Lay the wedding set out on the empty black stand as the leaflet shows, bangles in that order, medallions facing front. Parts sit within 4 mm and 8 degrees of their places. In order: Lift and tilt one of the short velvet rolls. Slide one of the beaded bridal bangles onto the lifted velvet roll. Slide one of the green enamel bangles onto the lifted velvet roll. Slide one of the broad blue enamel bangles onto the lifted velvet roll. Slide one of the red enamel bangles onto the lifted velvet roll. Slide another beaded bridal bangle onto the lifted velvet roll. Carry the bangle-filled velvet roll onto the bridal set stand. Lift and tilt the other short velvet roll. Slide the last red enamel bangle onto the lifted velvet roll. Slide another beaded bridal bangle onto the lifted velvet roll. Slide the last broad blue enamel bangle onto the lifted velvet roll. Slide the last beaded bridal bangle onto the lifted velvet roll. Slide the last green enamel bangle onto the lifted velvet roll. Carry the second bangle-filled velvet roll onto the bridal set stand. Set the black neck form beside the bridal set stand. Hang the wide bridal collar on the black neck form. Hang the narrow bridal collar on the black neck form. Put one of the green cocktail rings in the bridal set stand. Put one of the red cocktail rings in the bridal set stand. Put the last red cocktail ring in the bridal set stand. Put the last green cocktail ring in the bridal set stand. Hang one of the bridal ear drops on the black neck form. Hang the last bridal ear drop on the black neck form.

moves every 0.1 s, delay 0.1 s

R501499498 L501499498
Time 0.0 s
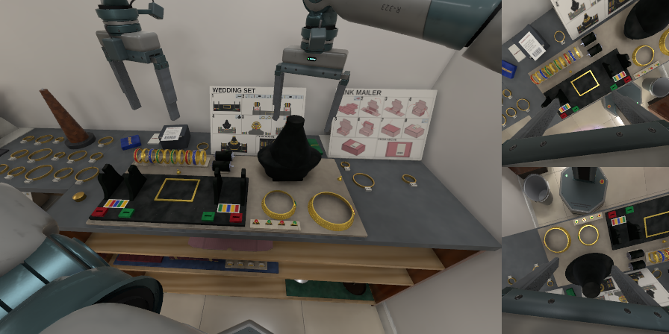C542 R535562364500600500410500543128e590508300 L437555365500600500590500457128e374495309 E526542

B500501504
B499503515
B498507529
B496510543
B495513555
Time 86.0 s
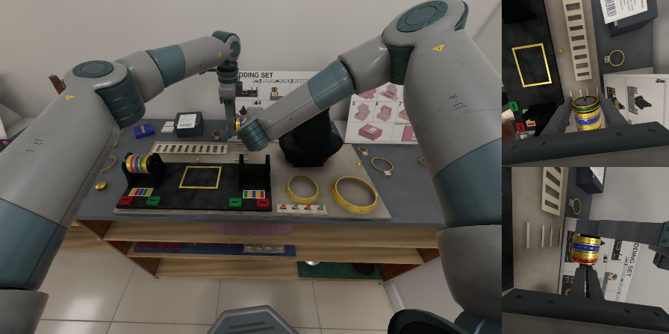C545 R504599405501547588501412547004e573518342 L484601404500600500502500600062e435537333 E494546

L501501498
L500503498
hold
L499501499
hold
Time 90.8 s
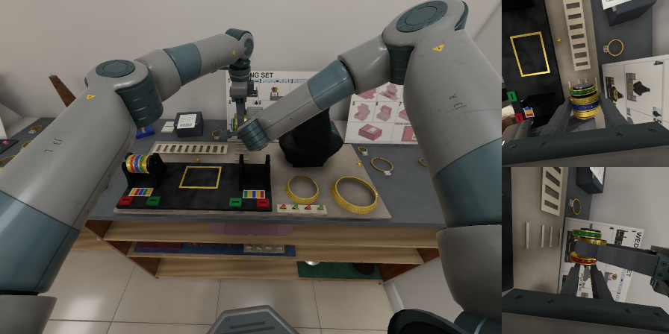C545 R504599405501547588501412547024e573518342 L492600404500600500502500600062e444536333 E494546

R515494493e512495497
R518488486e515490494
R516483479e515488493
R513480475e513485492
R512478477499500500500
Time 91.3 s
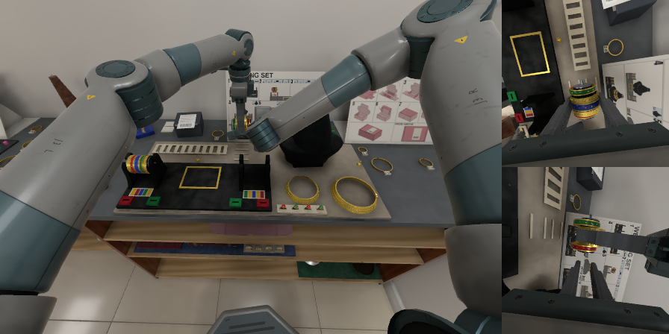C545 R511595400501547588501412547024e579513340 L492600404500600500502500600062e444536333 E494546

R515478482495500500500
R523476487490501500500 L499499496
R534474489484501500500 L501498493
R541472488480500500540e552467464 L503496485
R545471487477500500540 L506493477
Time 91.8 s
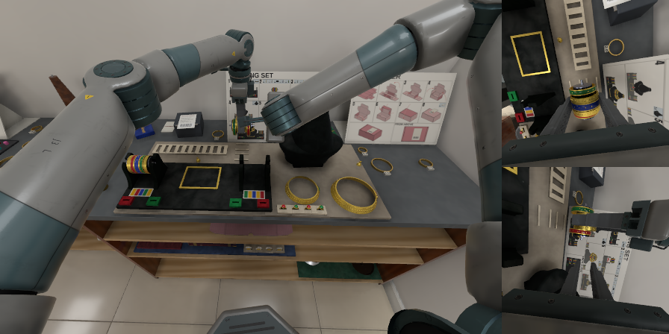C545 R522585394502561580501420561036e594502330 L492600402500600500502500600062e442536333 E494546

R545471487477500501540 L508491466
R545471488476500501516 L511489455
R545472489476500501500 L513489446
R546472489476500501500 L515489439e475486495
R546472489476500501500 L516490437
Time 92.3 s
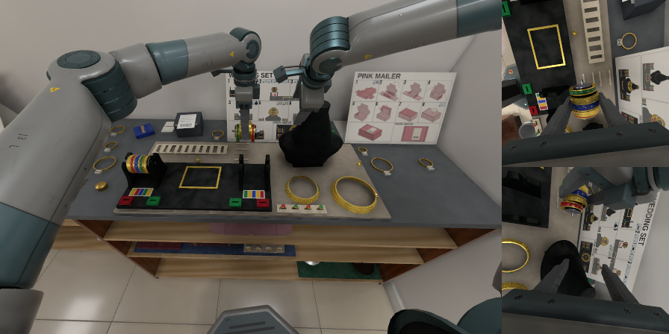C545 R542573390501584554502446584080e614494314 L497596384500600501502499600062e430531332 E494546

R546472488477500501500 L515491439
R546473488477500500500 L513495446
R546474488477499500500e508502495 L511498456
R546474489476499500500 L507502468
R545474489477500500500 L504507479
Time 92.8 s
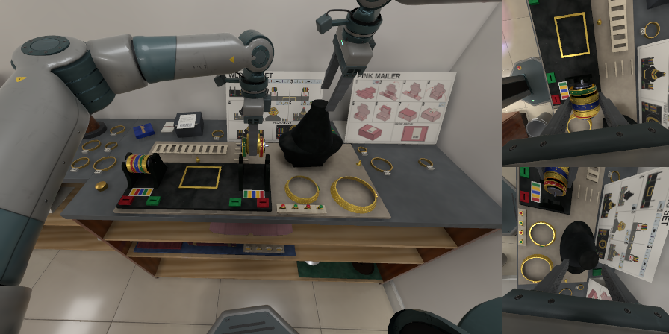C545 R563562386500597522502478597080e622495309 L503595364500600500502500600062e424527331 E494546

R540477490480500500500 L502511489
R530482492484500500500 L501512495
R519488494490500499500 L500509498
R509493496495500499500
hold
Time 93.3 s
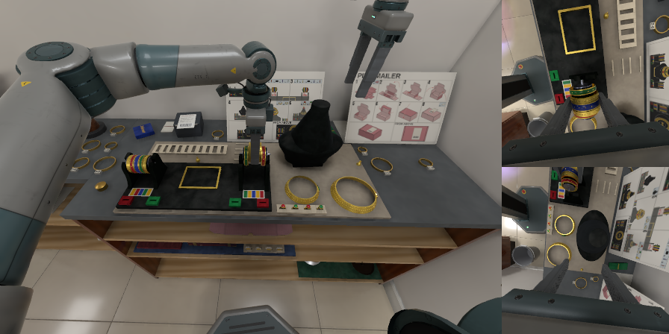C545 R575555383499600500502500600080e621496310 L504599361500600500502500600062e424529331 E494546

hold
hold
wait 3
R498499498
R497498498 L499499498
hold
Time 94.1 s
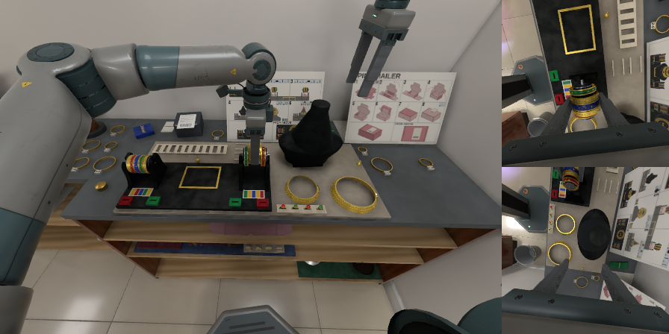C545 R575555383500600500502500600080e621496311 L504599361500600500502500600062e424530331 E494546

hold
L499499499
hold
hold
R492501502500497500500 L499504499
R483503506500494500500 L499511499
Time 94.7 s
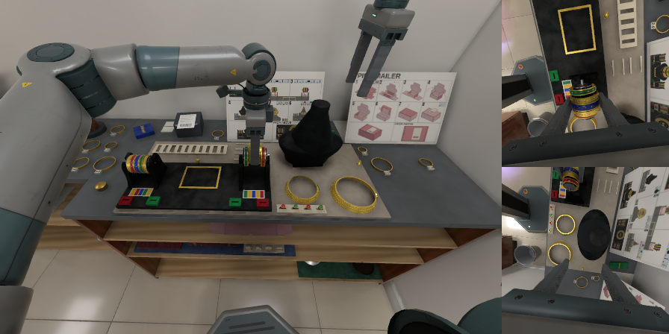C545 R574555383500600500501500600080e620496311 L504600361500600500502500600062e424530331 E494546

R468507512500488500500 L498518500
R458512517500484500500e466502528 L498521500
R457518517500482500500 L499521500
R464523514500484500500 L499520500
R479523507 L500518499
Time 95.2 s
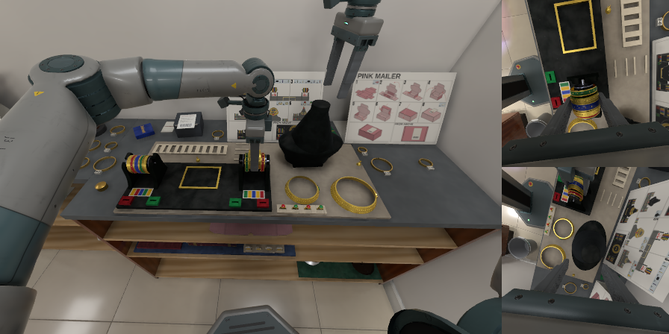C545 R560561390500600499480501598080e610498320 L504609361500600499502501600062e424535332 E494546

R491520503501495500500 L500515500
R497512500 L500512499
L499510499
L499507499
L499503499501499500512
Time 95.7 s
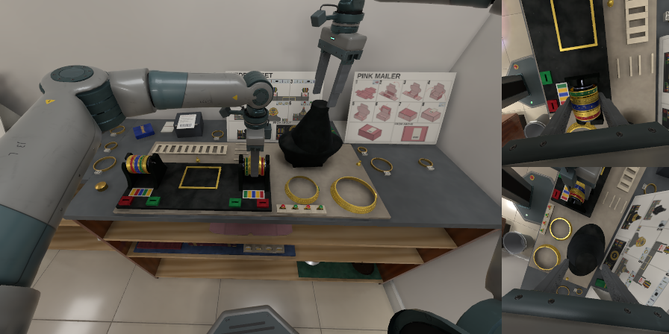C545 R557566391500600500475500597080e609500322 L504615361500600500502500600062e424539332 E494546

hold
L499499499
R500499498 L499499499
hold
hold
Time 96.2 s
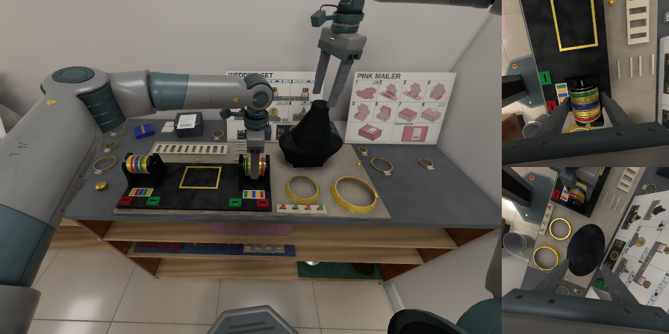C545 R558567391500600500476500597080e609500322 L504615362500600500501500600074e424539332 E494546

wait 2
R498503499 L499492499
R498508499 L499485499
R498514499 L499474499
R498517499 L499468498500501499500
R499517499 L495467497501502498500
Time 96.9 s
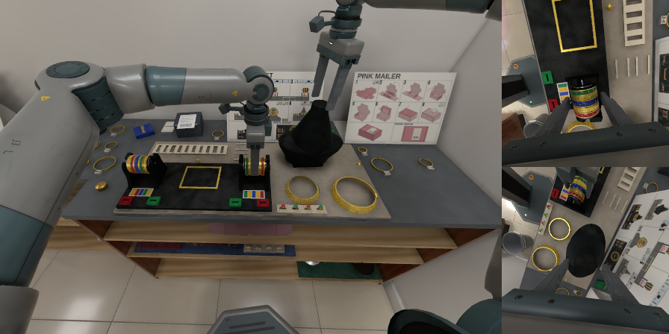C545 R557571391500600500476500597080e609502323 L504608362500600500501500600074e424535332 E494546

R499514499500500500500 L489469496503504496500
R499508498 L477472492506508493500
R498503498500500500460 L465472490508511491500
R498500498500500500460 L457472487511514489500
R498499498500500500462 L453473486512515488466e424498470
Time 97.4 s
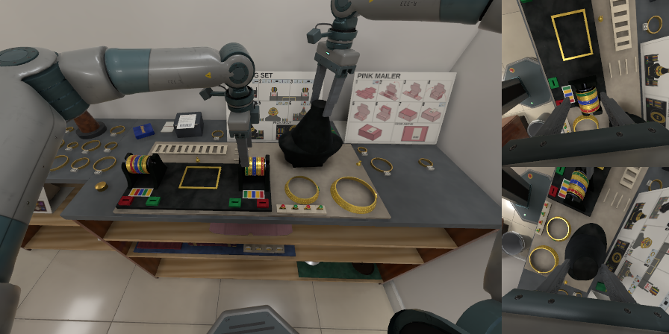C545 R557575391500600500476500597056e610504323 L494596359511599509513490599074e406530326 E494546

L453474485513515488500
L453474485513515489500
L453474485514514490500
L452475485514514490500
R500499499 L452476485515514491500
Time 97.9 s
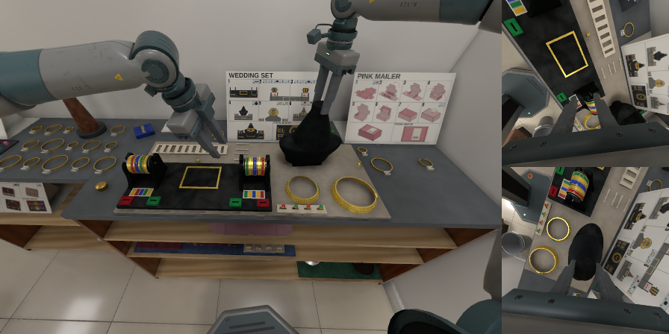C545 R557575391500600500476500597045e610504324 L474585353530592525530466589040e374532309 E494546

R500498499 L451476485516514491500
R500493499 L452476485516513492500e442517437
R500485499 L452476485517513492500e447517432
R498472498e490488498 L452476485517512492500e451518430
R494460497500501500495 L452476485518512493500e457520426
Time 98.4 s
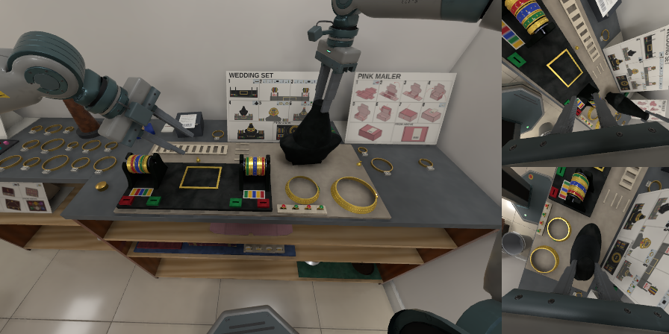C545 R557571391500600499476501597041e610502323 L454575347547579539540442570040e349539280 E494546

R484449494 L452476485518511493500e464518425
R474444492 L452477485519511493500
R462446488501501500500 L453477486519510494500
R453452486 L455478486519509495500
R446460484501501500500 L464482489516507496500
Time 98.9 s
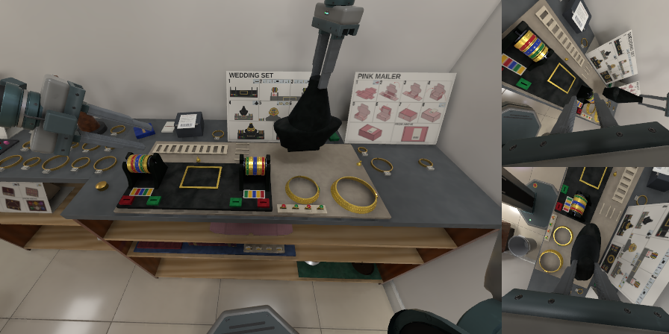C545 R546550388500600499477501597039e599492322 L433565341561561550543421545040e336546248 E494546

R442467483e457479503 L475487492511505497500
R439473482500501500500e455481502 L487493496506503498500
R438478481e453483502 L495496498
R437483481500501500500e452487502
R436487481501501500500e451490502
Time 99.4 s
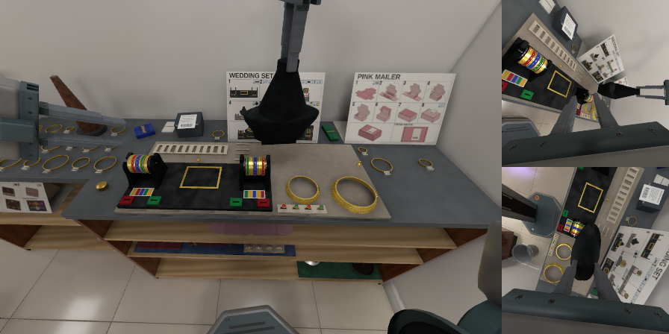C545 R519539381500600499478501598039e581484323 L426562339565554553542416534040e335548237 E494546

R435490480e450492502
R435493480501501501500e449495502
R435498479500501501500e447498502
R435502480e446501501
R435506480500501500500e444503501
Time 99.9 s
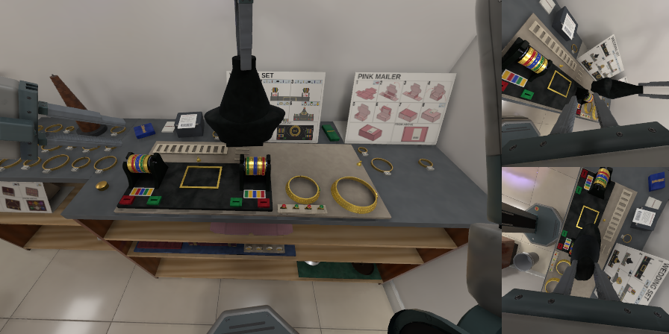C545 R491537372500600500480500598039e560481323 L427562339565554553542416534040e335548237 E494546

R435510481e444506500
R437516481500501500500e446510501
R440523481500501500500e448514501
R447532484e455517502
R456539486501501500500
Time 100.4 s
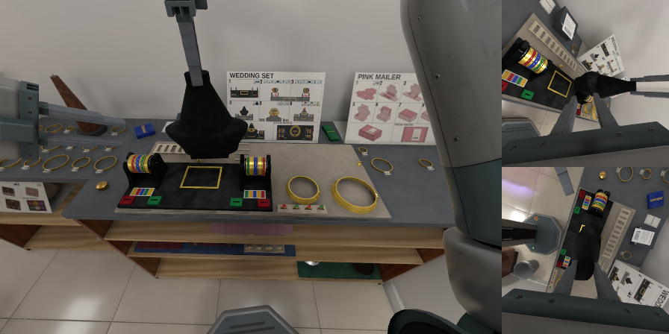C545 R464546365500600500481500598039e538485323 L427562339565554553542416534040e336548237 E494546

R472540490
R486537494500501500500
R496532497
R500528498
R501524498
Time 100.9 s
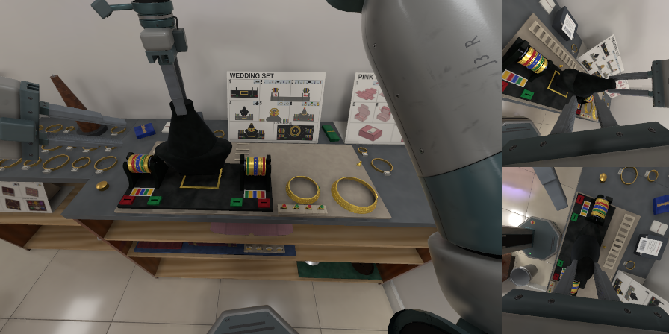C545 R456562363500600500482500598039e533490326 L427562339565554553542416534040e335548237 E494546

R501519498
R501511498
R502504499
hold
hold
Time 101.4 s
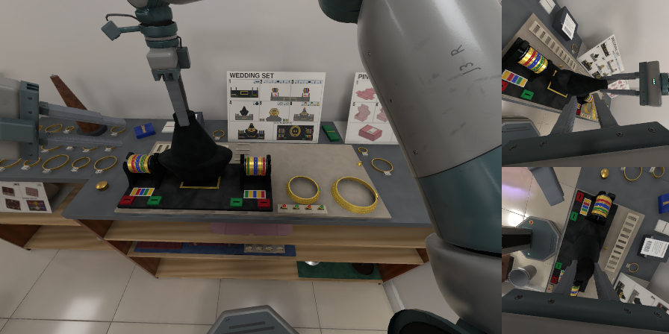C545 R456568363500600500483500598039e534492327 L427562339565554553542416534040e336548237 E494546

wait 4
R503498498 L503498499
hold
hold
L502499499
R502497499 L502499499
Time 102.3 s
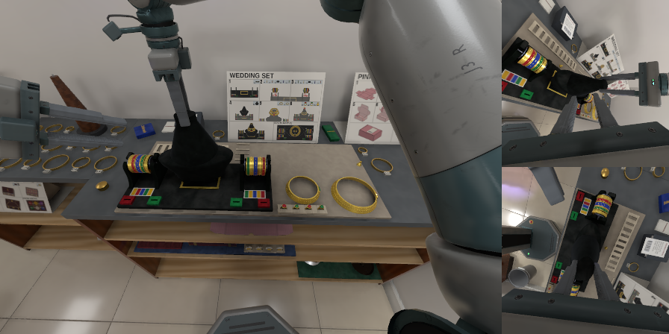C545 R457567362500600500482500598039e534492327 L427562340565554553542416534040e336548237 E494546

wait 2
R501500500
R500501501500499501500
hold
R500500500
hold
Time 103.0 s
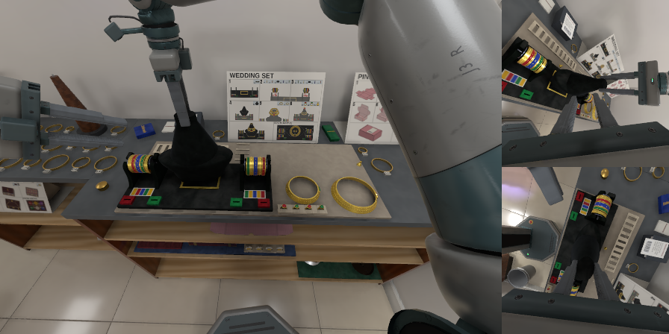C545 R456568363500600500482500598039e534493328 L427562340565554553542416534040e336548238 E494546

hold
hold
R502499498
R503500498
R503500498
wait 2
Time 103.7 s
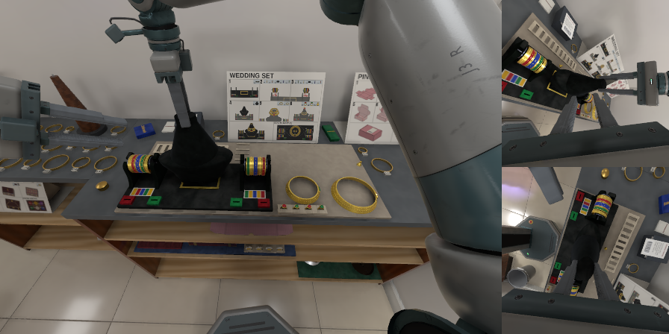C545 R456569363500600500482500598039e535493328 L427562340565554553542416534040e336548238 E494546

hold
R502500499
R502502499
R502504499
R502504498
R501504498
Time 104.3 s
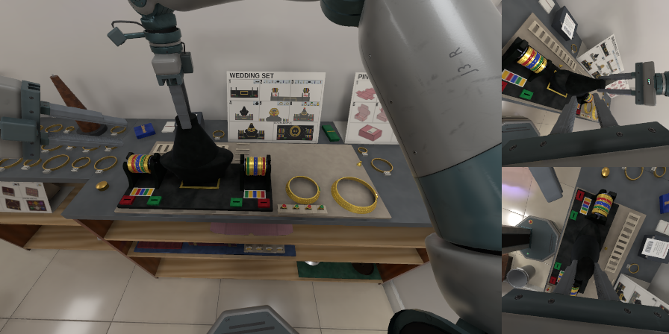C545 R457570363499600500482500598039e535494328 L427562340565554553542416534040e336548238 E494546

hold
hold
hold
R502499499500500500540
R502499499500500500540
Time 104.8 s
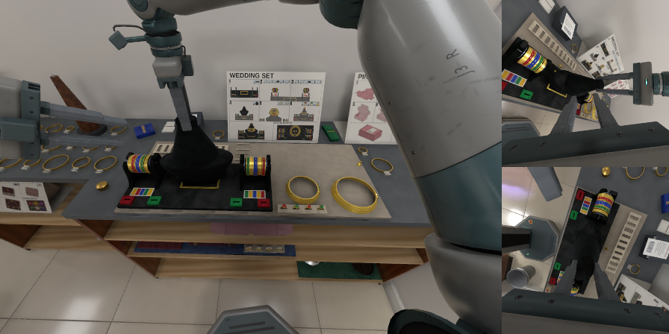C545 R457571363500600500482500598039e535494329 L427562340565554553542416534040e335548238 E494546

R502499499500500500540
R501499499500500500519
Re495500498
hold
R501498499
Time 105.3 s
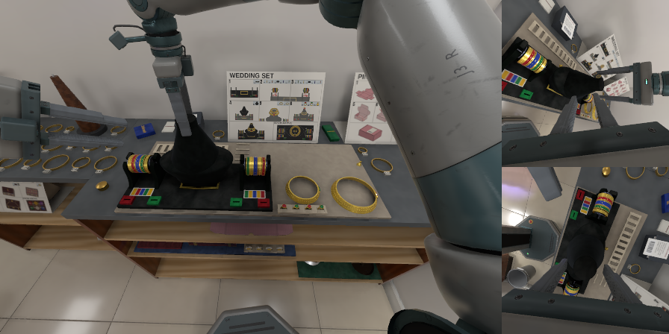C545 R457571363500600499482501598088e534494328 L427562340565554553542416534040e335548238 E494546

R501492499
R502484499
R502473499
R504466498501501500500
R513463497501504500500
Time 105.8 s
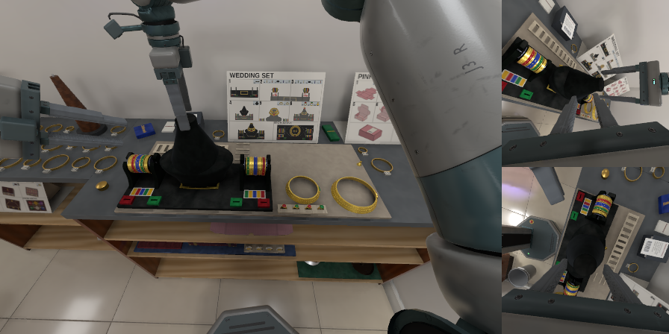C545 R457564363500600500482500598088e534491326 L427562340565554553542416534040e335548238 E494546

R525465495500507500500
R543475494500511500500
R558487492500512500500e551479494
R567500491500513500500e560482494
R569509490499513500500e561486494
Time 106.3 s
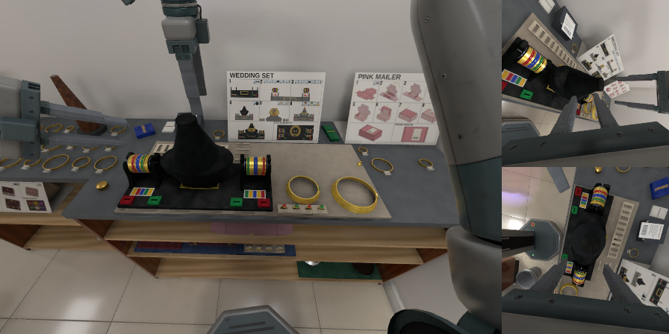C545 R474555361500600501496499600088e552482323 L427562340565554553542416534040e335548238 E494546

R568515490499514500500
R567518491499514500500
R566521491500514500500
R566522491500513500500e555501490
R566524490500513499500e552502488
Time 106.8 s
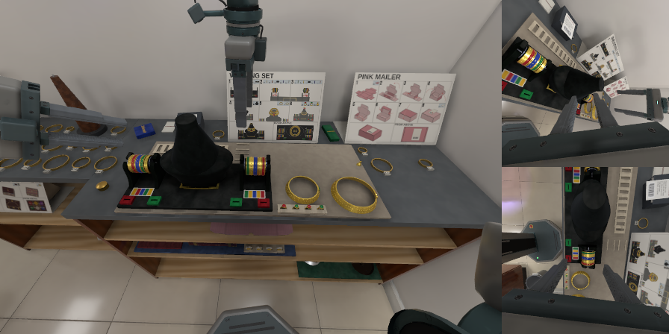C545 R502563358499600501517500599088e578479320 L427562340565554553542416534040e335548238 E494546

R565525491499513499500e550504488
R564527491499514499500e554514492
R563528491499514500500e558522495
R563530491500513500500e561531496
R563530491500513500500e561537495
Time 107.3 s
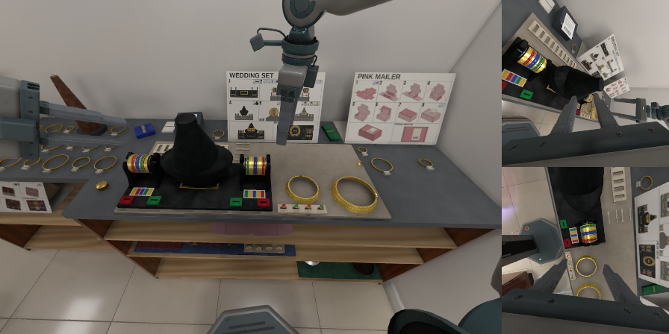C545 R529575354499600500536500593088e603485316 L427562340565554553542416534040e335548238 E494546

R563531491500513499500e561544494
R562532491500514499500e558544490
R561533491500514500500e557548487
R560534491500513500500e554547482
R560535491499513500500e551551480
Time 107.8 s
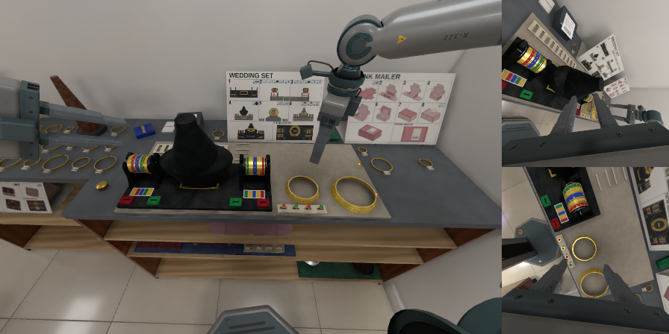C545 R555589351499600500554500584088e629505310 L427562340565554553542416534040e335548237 E494546

R559536492500513499500e547548476
R558538492500514499500e543549474
R556540492500514499500e539547472
R554542492500514500500
R550544493500513500500e529543472
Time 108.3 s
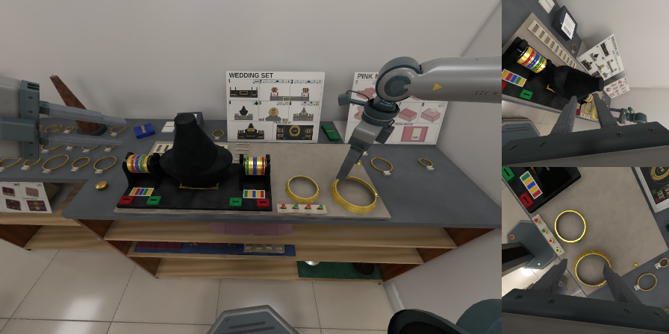C545 R580606348499600500570500572088e648525298 L427562340565554553542416534040e335548238 E494546

R540544494500511500500e522539478
R528541495500509499500
R516533497500506499500
R507524499
R502514499
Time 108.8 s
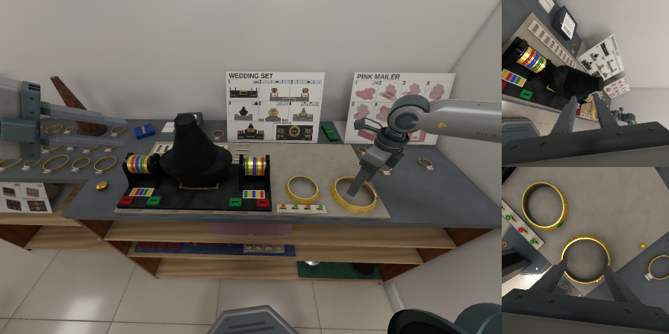C545 R591623347500600499578501562088e654538292 L427562340565554553542416534040e335548238 E494546

hold
hold
hold
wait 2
R499499500
hold
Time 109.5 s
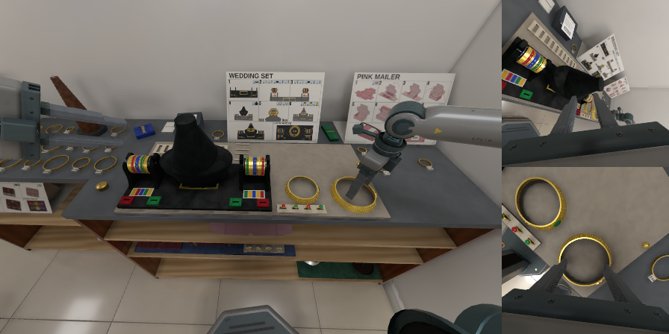C545 R591625347500600500578500562088e654538293 L427562340565554553542416534040e335548238 E494546

R499499500
hold
hold
R498504499
R497509499
R497513499
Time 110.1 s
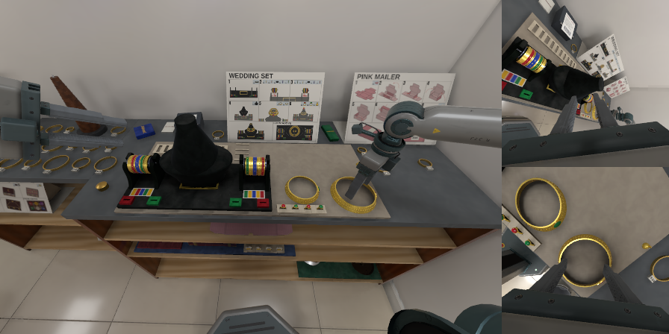C545 R591626347500600500578500562088e654538294 L427562340565554553542416534040e335548238 E494546

R499513500
R500510499
R500505499501500500518
hold
hold
